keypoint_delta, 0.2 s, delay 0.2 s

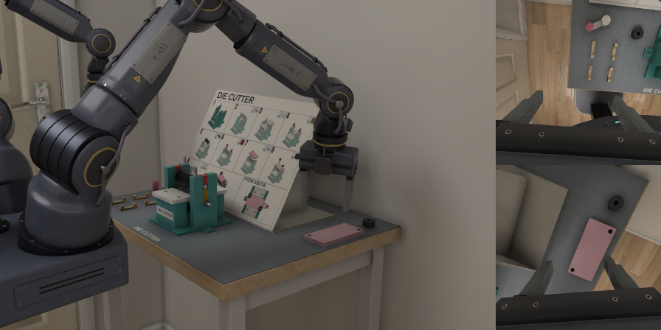R 165 344 1124, 0 99 16, 91 7 -41, 80. L -352 252 1364, 0 100 -1, 61 -1 -79, 110. Base. Camera 422, 0 23 97, 100 -1 0

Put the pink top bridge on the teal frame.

R519533516525510497474496427 L500500500 B500500500
